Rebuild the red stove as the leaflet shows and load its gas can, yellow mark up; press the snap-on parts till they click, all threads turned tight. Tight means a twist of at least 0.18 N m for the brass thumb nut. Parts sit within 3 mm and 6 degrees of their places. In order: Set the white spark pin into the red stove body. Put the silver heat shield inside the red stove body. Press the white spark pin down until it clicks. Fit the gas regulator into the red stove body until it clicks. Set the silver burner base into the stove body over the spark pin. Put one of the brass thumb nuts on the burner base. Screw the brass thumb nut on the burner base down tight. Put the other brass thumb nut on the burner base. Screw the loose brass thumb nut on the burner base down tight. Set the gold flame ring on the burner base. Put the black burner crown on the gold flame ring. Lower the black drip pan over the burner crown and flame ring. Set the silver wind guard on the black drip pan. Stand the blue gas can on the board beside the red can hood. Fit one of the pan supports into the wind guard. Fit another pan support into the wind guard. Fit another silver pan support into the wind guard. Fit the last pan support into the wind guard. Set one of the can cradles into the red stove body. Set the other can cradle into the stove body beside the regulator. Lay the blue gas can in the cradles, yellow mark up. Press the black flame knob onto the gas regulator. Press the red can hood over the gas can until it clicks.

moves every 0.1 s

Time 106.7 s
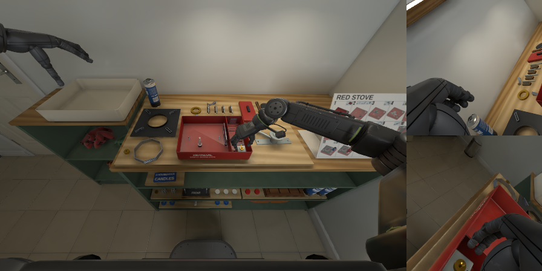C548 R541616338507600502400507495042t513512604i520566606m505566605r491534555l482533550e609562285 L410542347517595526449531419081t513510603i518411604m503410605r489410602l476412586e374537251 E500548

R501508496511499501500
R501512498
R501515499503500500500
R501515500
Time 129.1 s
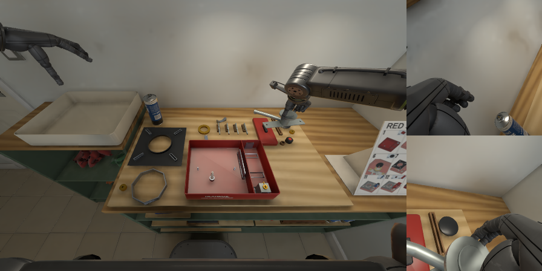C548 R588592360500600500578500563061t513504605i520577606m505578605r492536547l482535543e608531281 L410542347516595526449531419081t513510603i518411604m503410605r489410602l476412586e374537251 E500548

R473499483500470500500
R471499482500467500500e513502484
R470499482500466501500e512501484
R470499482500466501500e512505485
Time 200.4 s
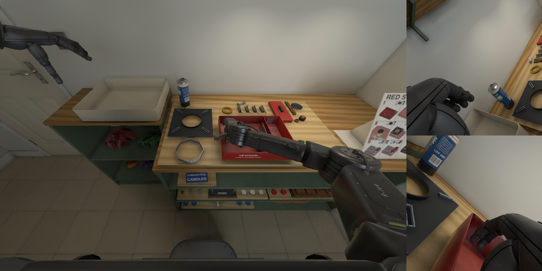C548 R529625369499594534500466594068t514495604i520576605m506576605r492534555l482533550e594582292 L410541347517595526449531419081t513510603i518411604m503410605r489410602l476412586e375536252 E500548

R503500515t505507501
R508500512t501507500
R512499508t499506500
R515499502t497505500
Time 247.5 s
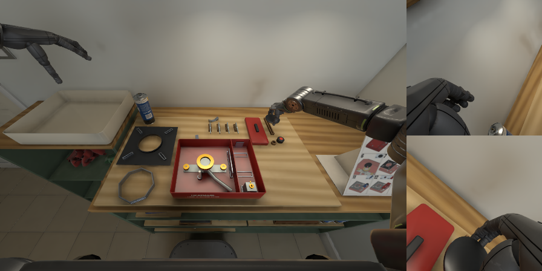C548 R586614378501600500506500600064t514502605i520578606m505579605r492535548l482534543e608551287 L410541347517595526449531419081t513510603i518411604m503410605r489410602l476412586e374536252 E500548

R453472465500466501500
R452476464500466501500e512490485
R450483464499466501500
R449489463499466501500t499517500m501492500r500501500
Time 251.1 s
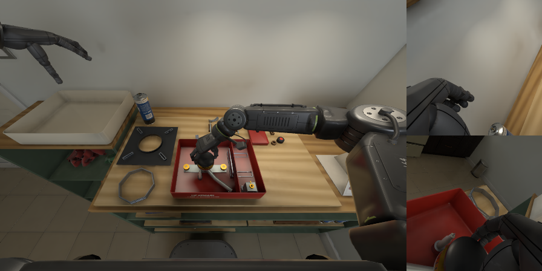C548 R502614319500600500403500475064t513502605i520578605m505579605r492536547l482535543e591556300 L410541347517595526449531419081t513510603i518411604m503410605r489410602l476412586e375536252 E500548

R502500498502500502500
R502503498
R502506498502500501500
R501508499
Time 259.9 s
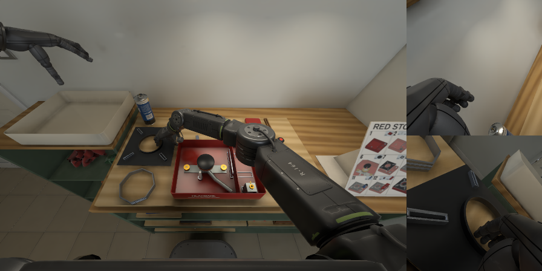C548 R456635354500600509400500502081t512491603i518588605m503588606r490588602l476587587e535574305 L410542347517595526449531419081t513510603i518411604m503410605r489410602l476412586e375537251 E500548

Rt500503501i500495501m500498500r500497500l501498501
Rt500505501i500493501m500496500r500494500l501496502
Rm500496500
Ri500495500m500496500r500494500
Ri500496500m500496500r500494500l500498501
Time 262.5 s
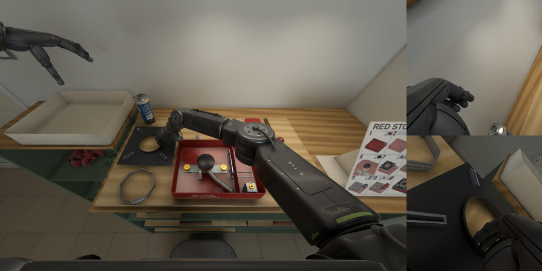C548 R456634354501600509400501502052t511505606i518569605m503569605r490572602l477567592e534574306 L410542347517595526449531419081t513510603i518411604m503410605r489410602l476412586e375537252 E500548

R502488499
R503477498
R503468497
R506458494e517475508
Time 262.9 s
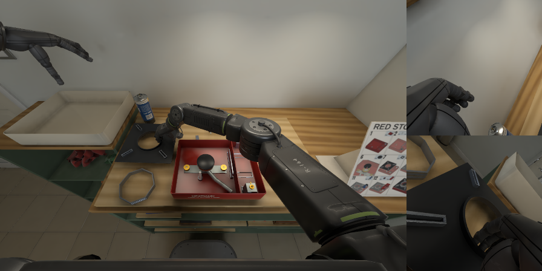C548 R456627353501600509400501502052t511505606i518569606m503569605r490572602l477567592e537571307 L410542347517595526449531419081t513510603i518411604m503410605r489410602l476412586e375537251 E500548

R511449492e521470510
R515441491e526465509
R518437490e527464507
R518435490e526465504
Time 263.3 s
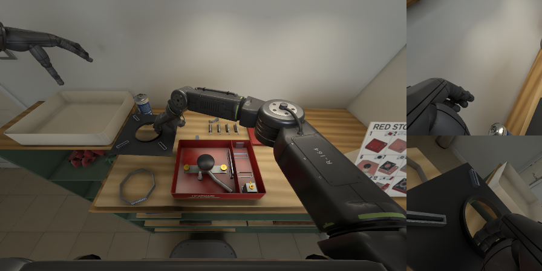C548 R461608351501600509400501502052t511505606i518569606m503569605r490572602l477567592e546559310 L410542347517595526449531419081t513510603i518411604m503410605r489410602l476412586e375537251 E500548

R519434489e521465503
R518433489e520467500
R518433489e518467498
R518433490e514467497
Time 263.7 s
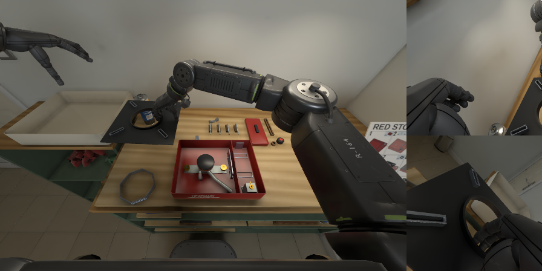C548 R467586348501600509400501502052t511505606i518569606m503569605r490572602l477567592e554547310 L410542347517595526449531419081t513510603i518411604m503410605r489410602l476412586e375537251 E500548

R519433490500500500500e512466495
R520434489e514469493
R522435487e514470492
R528441484e521474491
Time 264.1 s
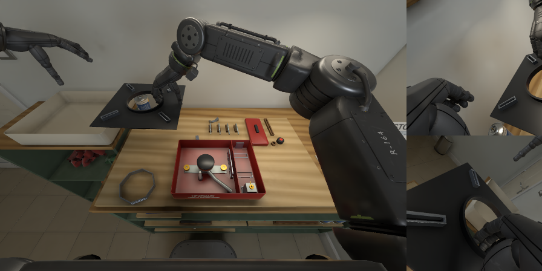C548 R473564344502600509400501502052t511504606i518569606m503569605r490572602l477567592e559536308 L410542347517595526449531419081t513510603i518411604m503410605r489410602l476412586e375537251 E500548

R538449479499499501500e532478489
R548463474
R555478471
R558495470500500500500
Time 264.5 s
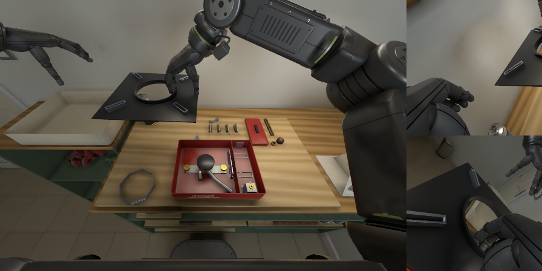C548 R489553336501600509400501502052t511504606i518569605m503569605r490572602l477567592e573530303 L410542347517595526449531419081t513510603i518411604m503410605r489410602l476412586e375537251 E500548

R557511470
R551527472e554518480
R543541476e548523480
R536551480e540527482
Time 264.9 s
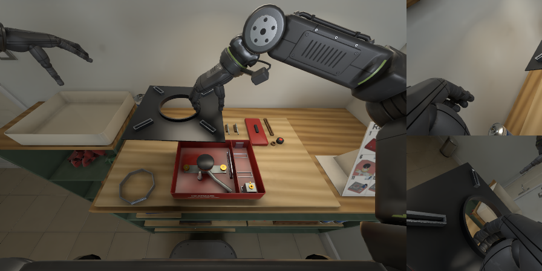C548 R505563327502600510400502502052t511504606i518569605m503569605r490571602l477567592e592535297 L410542347517595526449531419081t513510603i518411604m503410605r489410602l476412586e374537252 E500548

R530558483499499500500e534531484
R527560485e528531485
R525560486e526531484
R525560486e525529482
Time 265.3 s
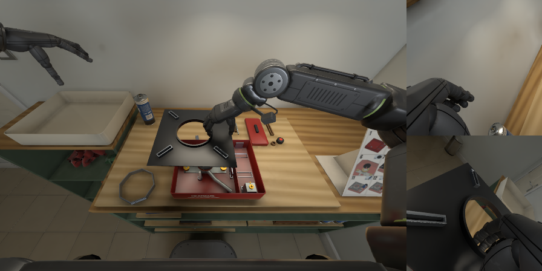C548 R514583323502600509400502501052t511504606i518569605m503569605r490571602l477567592e603545291 L410542347517595526449531419081t513510603i518411604m503410605r489410602l476412586e374537251 E500548

R525560486e523527481
R522557487
R518551489
R512543492
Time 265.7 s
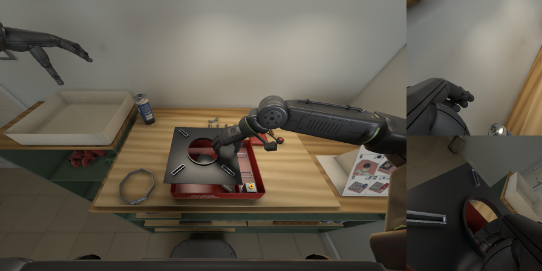C548 R520601319502600509400502501052t511504606i518569605m503569605r490571602l477567592e609554285 L410542347517595526449531419081t513510603i518411604m503410605r489410602l476412586e374537252 E500548

R507536495
R503526497
hold
hold
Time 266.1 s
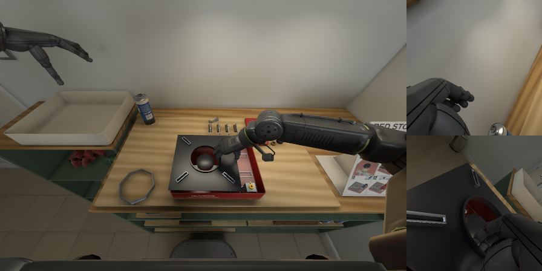C548 R522612318502600509400502501052t511504606i518569605m503569605r490571602l477567592e611559284 L410542347517595526449531419081t513510603i518411604m503410605r489410602l476412586e374537251 E500548

hold
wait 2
Ri499479496r501495499l500499500
R500499499t503540492
hold
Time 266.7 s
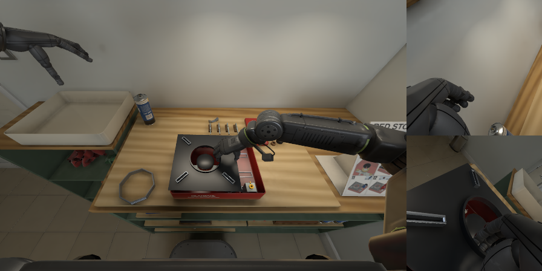C548 R522612318502600509400502501052t511505606i517569605m503569605r490571602l477566592e610559284 L410542347517595526449531419081t513510603i518411604m503410605r489410602l476412586e374537252 E500548

R500499499
hold
hold
R500505500499500500500
R499511500499499499500
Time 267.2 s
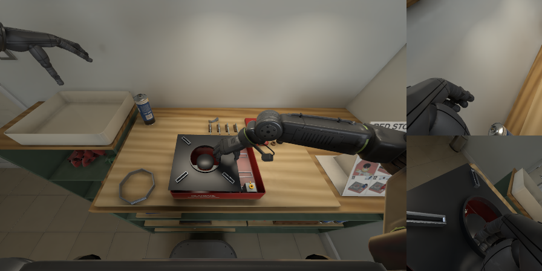C548 R522612318502600509400502501052t511505606i517569605m503569605r490571602l477566592e610559284 L410542347516595526449531419081t513510603i518411604m503410605r489410602l476412586e374537252 E500548

R500516500499499499500
R500516499
R501511499
hold
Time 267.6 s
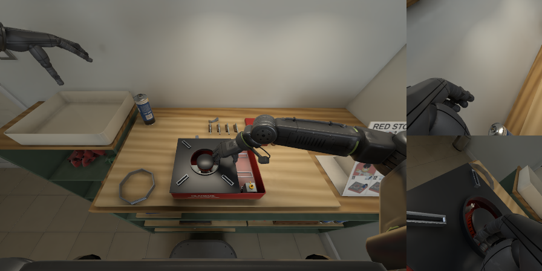C548 R522617319504600507400504500052t511504606i517569605m503569605r490571602l477566592e609561285 L410542347517595526449531419081t513510603i518411604m503410605r489410602l476412586e374537251 E500548

hold
hold
hold
Rt499517500i500499500m500505500r500506500l501503500
Rt495487497i500509500m500509500r500511500l502500501
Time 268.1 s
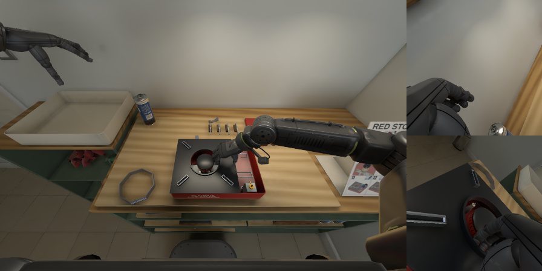C548 R522618319505600507400505500053t511505606i517570606m503571605r490574602l477568592e609561285 L410542347517595526449531419081t513510603i518411604m503410605r489410602l476412586e374537252 E500548

Rt494480494i500513499m500512499r500515499l502500501
Rt494478493i500513499m500507500r500506499l501501501
R500501499500500500500t498486495i500502500m500501500r500498500l500504500
Rt501503501i500494500m500496500r500493501l499505499
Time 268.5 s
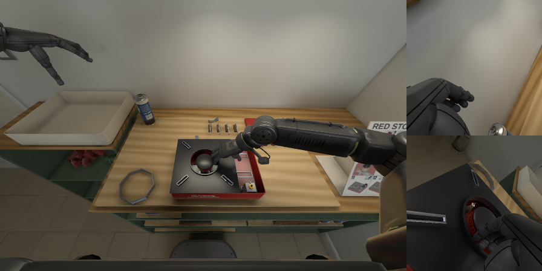C548 R522618319504600508400504500081t505485600i517580605m503577605r490581601l478570593e609562285 L410542347516595526449531419081t513510603i518411604m503410605r489410602l476412586e374537252 E500548

Rt502510504i500490500m500493500l499506499
Rt502511504i500492500m500490500r500497500l499505499
Rm500491501
Rt500501501m500498501
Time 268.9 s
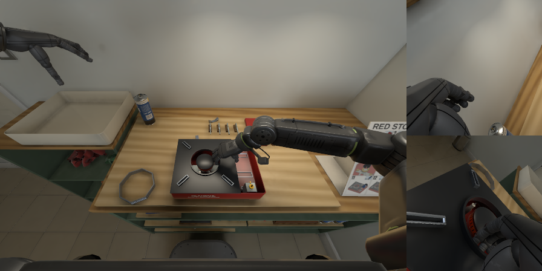C548 R522618319504600507400504500062t507495604i517571605m503568606r490577602l477576591e609562285 L410542347517595526449531419081t513510603i518411604m503410605r489410602l476412586e374537252 E500548

Rm500504500
Rm500510499
Rm500508499
Rt499497499m500503499
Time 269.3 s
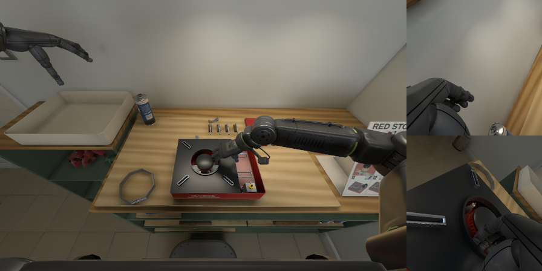C548 R522618319504600508400504500066t507494604i517571605m503575605r490577602l477576591e609562285 L410542347516595526449531419081t513510603i518411604m503410605r489410602l476412586e374537252 E500548

Rm500501500
Rm500499500 Li501500500r500507501l500501501
Rm500498501 Lm501500500r500532497l501517506
Rm500497501 Li502500500m502500500r501553476l505544499
Rm500496501 Lr502548460l506553476
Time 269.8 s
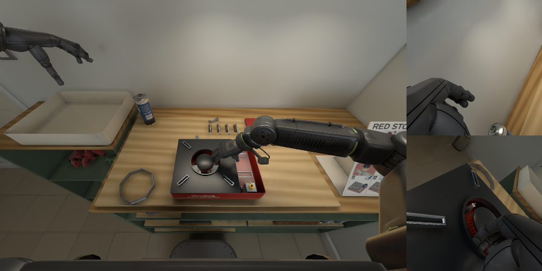C548 R522618319504600508400504500068t506491603i517571605m503573605r490577602l477576591e609562285 L410542347517595526449531419081t513510603i519411604m504410605r490441599l478430592e374537252 E500548

Lr502526458l504537460
Rm500499500 Lr501506474
Rt500498499m500502499r499500501 Lr500500492l500500484
Lr500499496l500500495
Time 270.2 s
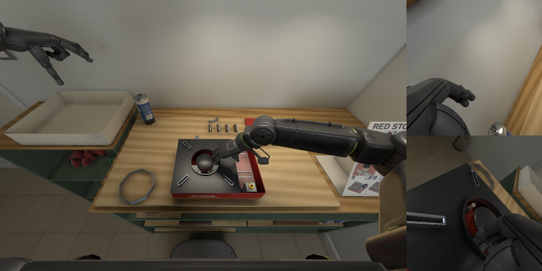C548 R522618319504600507400504500067t506491603i517571605m503570606r490577602l477576591e609562285 L410542347517595526449531419081t513511603i520411604m505410605r492467558l482467553e374537252 E500548

R501494499t500497499 L504505496499501500500t500495501i500508501m500506500
R501485499m500502500 L509515492498504501500t500489501i500514501m500511500
R503477500500501500500 L515528486496507501500t500489501i500514501m500512500r500500499
R508472502500503501500 L520540480495510502500t500487500i500511500m500512500
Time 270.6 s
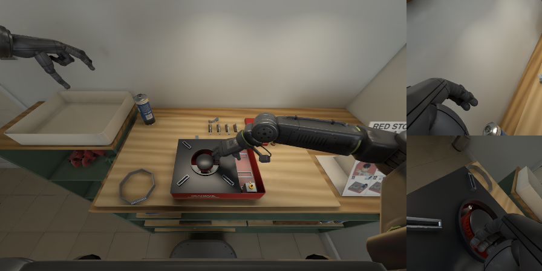C548 R522614319504600507400504501071t506488602i517571605m503573605r489577602l477576591e609560285 L412546345517596523446529421067t513502605i520423605m505420605r492466556l482468551e374539251 E500548

R518467506501507502500e513484486 L524548476494511502500t500488500i500511500m500512500
R530463510501512504500 L526552474493512502500t500488500i500511500m500512500
R539458514501516506500 L527553474493513502500t500487500i500511500m500512500
R544456516502518507500 L527553474492513502500t500489500i500510500m500512500
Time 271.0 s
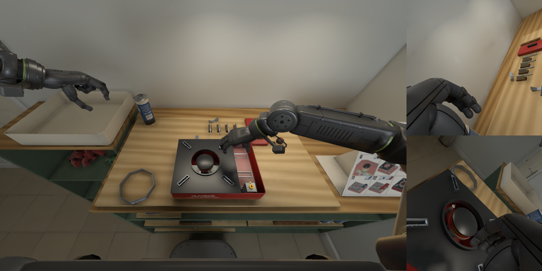C548 R530603322501600508401500513072t506488602i517571605m503573605r489577602l477576591e616555278 L420564337517598514435521427040t513488605i520436606m505434605r492466555l482468551e372545248 E500548

R546455517502518507500 L527553474492513502500t500490500i500506500m500505500
R546455517502519507500 L527553474492513501500t500497500i500504500m500505500
R546454517502519507500 L527553474493513501500t500497500m500503500
R545454517502519506500 L526553474493513502500t500497499i500504499m500504499l501500499
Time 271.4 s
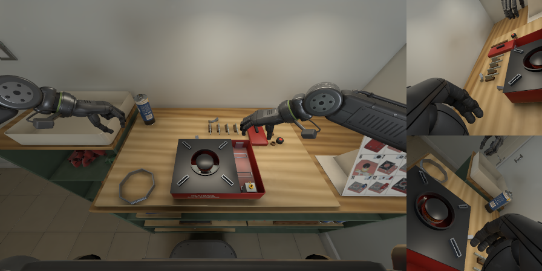C548 R545587328494599511406491534072t506488602i517571605m503573605r489577602l477576591e622552265 L429583328516599502424514436025t513480605i520443606m505442605r492466555l482468551e371549247 E500548

R545454517502519506500 L526553475493513502500t501486496i499508498m500508497r500500498l501499498
R546455517502519506500 L526554475493512502500t500499500i501500500m500501500r500501500l501500500
R546455517502519507500 L527554475493512502500i500497501m500499501r500500501
R545455517502518507500 L527553474493513502500r500500501l500500501e504504520
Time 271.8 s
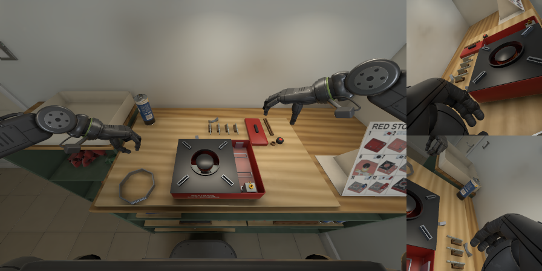C548 R559573334490598515416484552072t506488602i517571605m503573605r489577602l477576591e625550257 L437599321513599493416508446014t513473603i520447605m505446604r492466555l482467550e372550251 E500548

R545454517502518506500 L526552474493513502500i500498500e505506523
R545454517502519506500 L524550476493512502500e506509525
R545454517503519506500 L520545481495509501500e507510524
R544455516503519506500 L513538487497506501500
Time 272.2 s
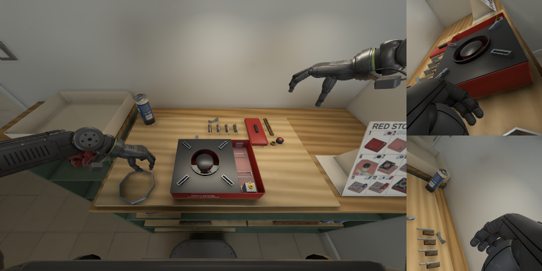C548 R576555341486597520433476570072t506488602i517571605m503573605r489577602l477576591e626548255 L446619311509598482408501460022t513478604i520443605m505444605r492466555l482467550e374553259 E500548

R540459515503517506500 L507526492498503500500
R534465512502515505500 L502514496
R524475508501511503500e498492503
R512486504
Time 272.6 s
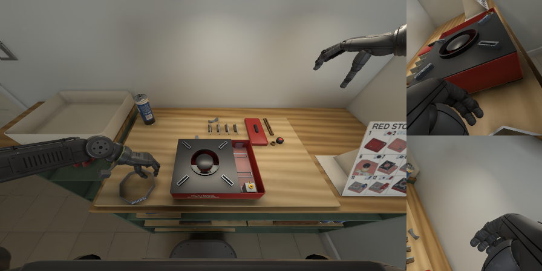C548 R589543346483595525449470580072t506488602i517571605m503573605r489577602l477576591e625546255 L448626309508598480407500462022t513478604i520443605m505444605r492466555l482467550e375554262 E500548

R504494501501502500500
hold
hold
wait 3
R499500498 L499500499
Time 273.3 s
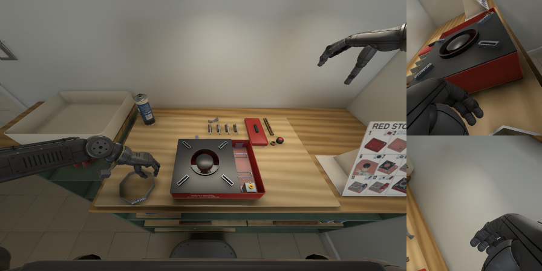C548 R590542347484595526450470581071t506488602i517571605m503573605r489577602l477576591e625545255 L448626309508598480407500462022t513478604i520443605m505444605r492466555l482467550e375554262 E500548

L498500499
hold
R499499499
hold
hold
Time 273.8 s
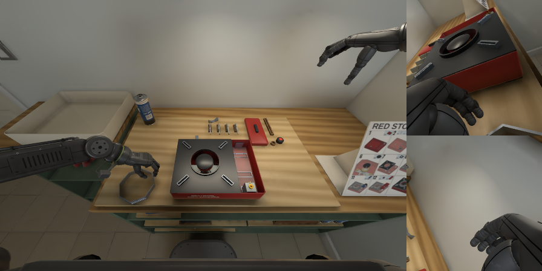C548 R590542346484595526450470581071t506488602i517571605m503573605r489577602l477576591e625545255 L448626309508598480407500462022t513478604i520443605m505444605r492466555l482467550e375554262 E500548

L501508500
L501516500
L501522500
L500521500
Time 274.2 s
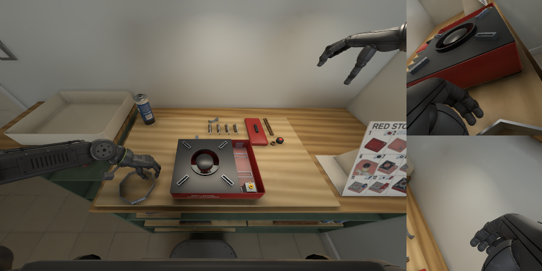C548 R590542346484595526450470581071t506488602i517571605m503573605r489577602l477576591e625545255 L448631310508598480407500462022t513478604i520443605m505444605r492466555l482467550e376556264 E500548

L500514499
hold
hold
L500500498
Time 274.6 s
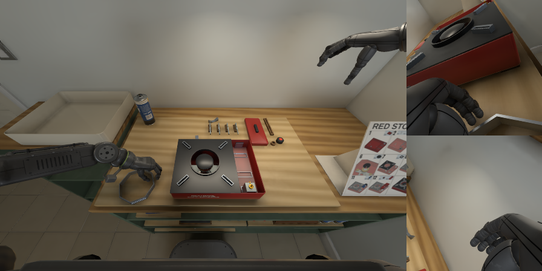C548 R590542346484595526450470581071t506488602i517571605m503573605r489577602l477576591e625545255 L448634310508598480407500462022t513478604i520443605m505444605r492466555l482467550e376557265 E500548

hold
hold
Lt500494500i500504500m500505500
hold
Li500505500m500505500
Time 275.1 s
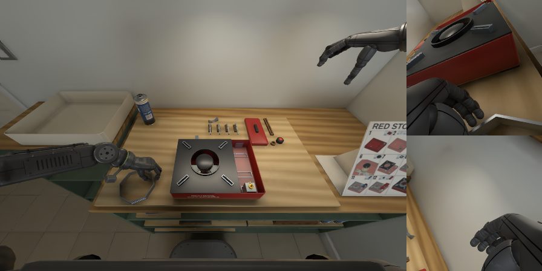C548 R590542346484595526450470581071t506488602i517571605m503573605r489577602l477576591e625545255 L448634309508598480407500462018t513476605i520445605m505446605r492466555l482467550e376557265 E500548

Lt500495500i500505500m500505500
Lt500496500i500505500m500505500
Lt500496500i500505500m500505500
Lt500495500i500505500m500506500
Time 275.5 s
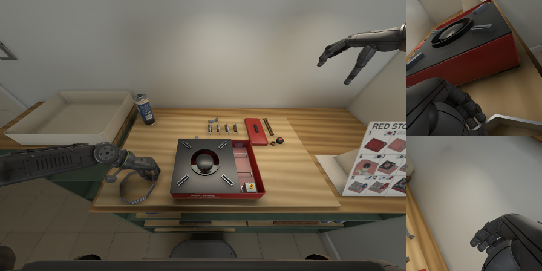C548 R590542346484595526450470581071t506488602i517571605m503573605r489577602l477576591e625545255 L448634310508598480407500462005t513469605i520451605m505453606r492466555l482467550e376557265 E500548

Li500505500m500505500
Lt500498500i500505500m500501500
Lt500495498i499502499m500503498
Lt501486494i498505497m499506496r500500498l500500498
